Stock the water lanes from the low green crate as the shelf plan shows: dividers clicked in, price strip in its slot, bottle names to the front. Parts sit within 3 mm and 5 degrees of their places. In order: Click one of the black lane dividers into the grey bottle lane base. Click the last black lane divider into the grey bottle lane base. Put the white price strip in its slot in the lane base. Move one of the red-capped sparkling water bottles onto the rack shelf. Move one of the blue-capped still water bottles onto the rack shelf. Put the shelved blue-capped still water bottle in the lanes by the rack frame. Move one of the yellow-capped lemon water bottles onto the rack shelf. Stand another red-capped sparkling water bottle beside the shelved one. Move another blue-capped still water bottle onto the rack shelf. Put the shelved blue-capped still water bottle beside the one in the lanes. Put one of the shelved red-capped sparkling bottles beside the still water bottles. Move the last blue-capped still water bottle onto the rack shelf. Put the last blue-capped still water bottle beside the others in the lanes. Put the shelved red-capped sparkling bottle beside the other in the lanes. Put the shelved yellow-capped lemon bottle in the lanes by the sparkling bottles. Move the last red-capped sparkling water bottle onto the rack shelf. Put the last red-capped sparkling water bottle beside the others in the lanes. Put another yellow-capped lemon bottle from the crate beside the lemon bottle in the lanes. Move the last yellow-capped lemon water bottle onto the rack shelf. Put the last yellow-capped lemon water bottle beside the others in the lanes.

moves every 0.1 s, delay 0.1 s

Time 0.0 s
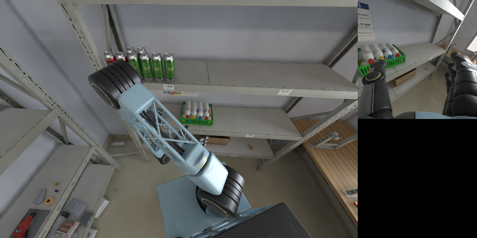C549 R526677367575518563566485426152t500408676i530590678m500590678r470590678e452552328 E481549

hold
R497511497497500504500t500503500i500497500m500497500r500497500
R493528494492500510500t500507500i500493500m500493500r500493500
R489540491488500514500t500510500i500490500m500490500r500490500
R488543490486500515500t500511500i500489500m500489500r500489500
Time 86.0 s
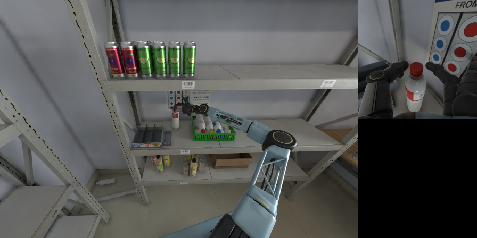C534 R490623481418517555556499583043t500465676i530625657m500532678r470624657e624613357 E485534

Re498485498
R500500500e498486498
Re498488499
Re498489499
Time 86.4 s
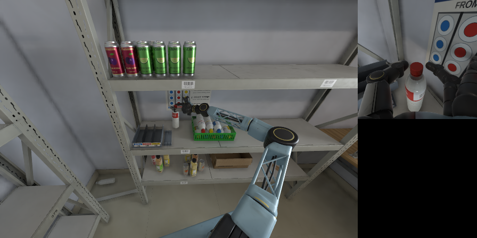C534 R490623481418517555556499583043t500465676i530625657m500532678r470624657e623607356 E485534

Re498490499
R500500500e498489498
Re498489498
Re498489498
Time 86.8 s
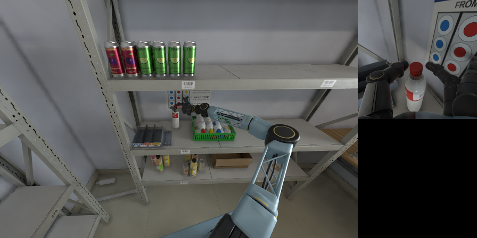C534 R491623481418517555556499583043t500465676i530625657m500532678r470624657e622603356 E485534

hold
Re497489499
hold
R500499500e497488498
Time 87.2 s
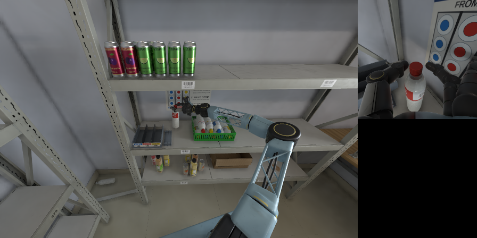C534 R490623481418517555556499583043t500465676i530625657m500532678r470624657e621600355 E485534

Re497488498
Re497488498
Re497490499
Re496489499
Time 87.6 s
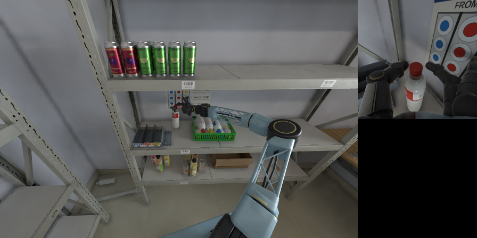C534 R490623481418517555556499583043t500465676i530625657m500532678r470624657e620595355 E485534

hold
hold
R501500500
hold
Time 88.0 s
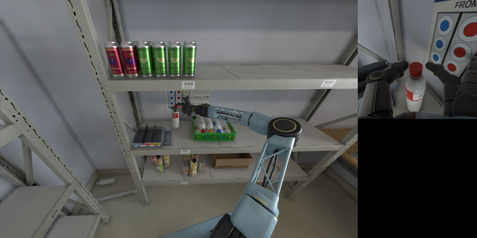C534 R490623481418517555556499583043t500465676i530625657m500532678r470624657e619593355 E485534

hold
hold
R502487499498500497500
R505474497497500494500e485450487
R507465495497500492500t500502500m500499500e481442483
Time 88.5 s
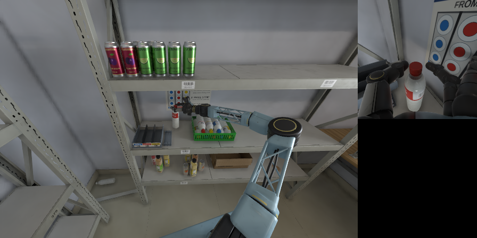C534 R491622481419519555556500583043t500465676i530625657m500532678r470624657e618589353 E485534

R516474493499497491500e489455481
R526482490503493491500e499471480
R534494486508490492500
R537503485512488494500
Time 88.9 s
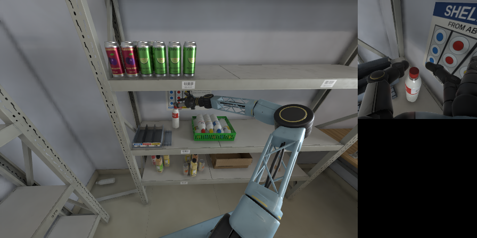C534 R496612479420528552553495584041t500467676i530625657m500531678r470624657e615571346 E485534

R537509486513486494500
R537510485513486495500
R534509485513486495500
R535510486513486495500
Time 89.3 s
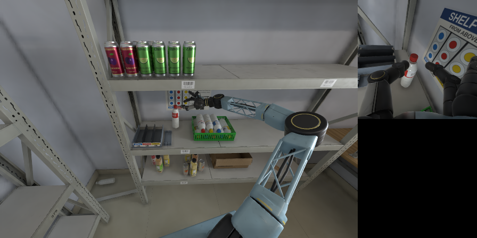C534 R512613471414528542535474590040t500467676i530625657m500531678r470624657e625578341 E485534

R534509487513485494500
R533509486513485494500
R532508486513486495500
R533509487513486495500
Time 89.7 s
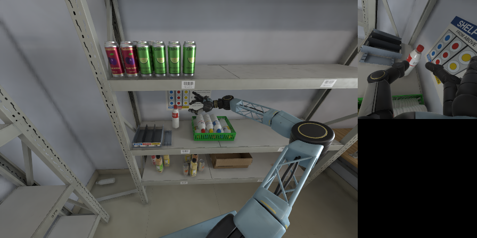C534 R526616465409529530515455588040t500467676i530625657m500531678r470624657e632587338 E485534

R533509487513486495500
R531508487513486495500
R531508487513486495500
R531508487514485494500
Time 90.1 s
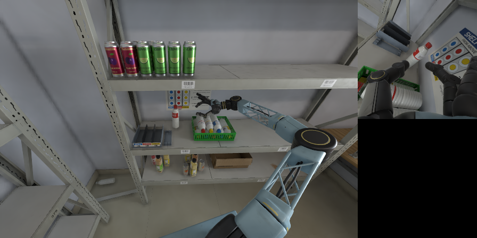C534 R539620459407532519495439579040t500467676i530625657m500531678r470624657e637594336 E485534

R531508487514485494500
R531508487513486495500
R532508487513486495500
R532508487513486494500e503512501
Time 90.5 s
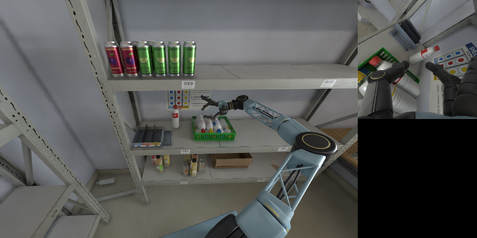C534 R551623454407536508478427565040t500467676i530625657m500531678r470624657e639599335 E485534

R531508487513486494500e502510502
R532508486513486494500
R533509485513486494500
R534509485513486494500
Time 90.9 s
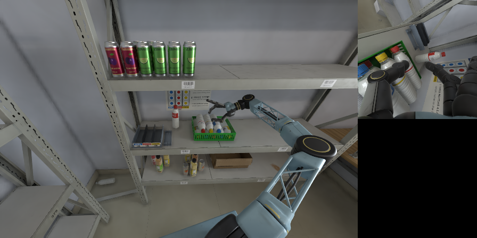C534 R566627448410544498459419542040t500467676i530625657m500531678r470624657e640603334 E485534

R535509485513485494500
R535509485513485494500
R536509484513486495500
R535509484512487495500
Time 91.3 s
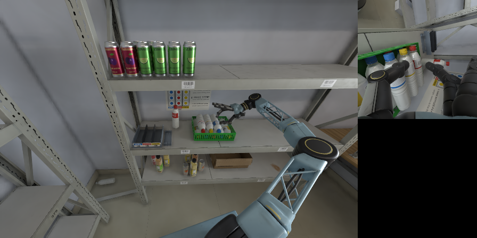C534 R581631441416553490446417517040t500467676i530625657m500531678r470624657e641604333 E485534

R523506490508491496500
hold
R499500500
hold
